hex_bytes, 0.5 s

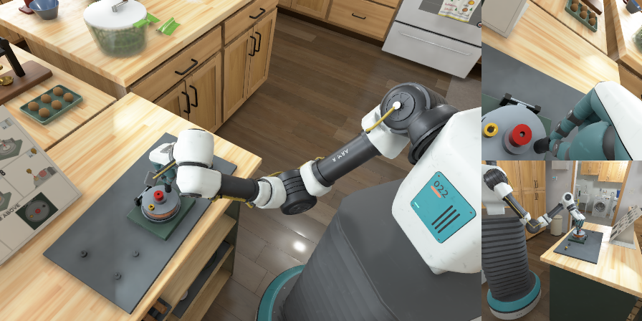R -155 683 487, -1 100 0, -74 -1 67, 0, tips 14 41 124, 18 50 125, 6 45 62, -10 43 56, -22 42 51. Camera 798, 4 77 63, 100 -6 0

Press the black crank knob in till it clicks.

7F780072E800800800FFE7FF7938287E987682C8007F98288057FA815800800800
